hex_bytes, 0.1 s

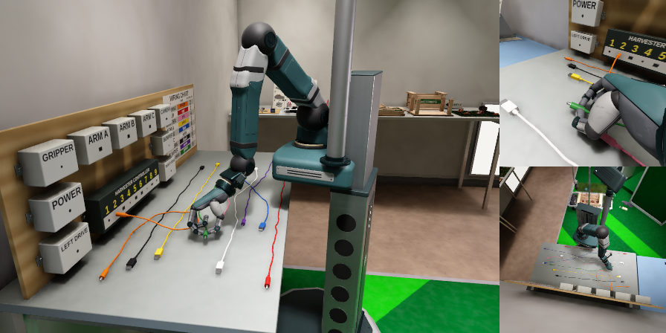R -130 472 839, 3 84 -54, -100 -1 -7, 1, tips 18 33 107, 20 54 110, 6 44 66. Base. Camera 491, 0 31 95, 100 1 0

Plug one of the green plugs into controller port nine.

82881675B7F07FF81AFFF800800800800800800800800800800800800
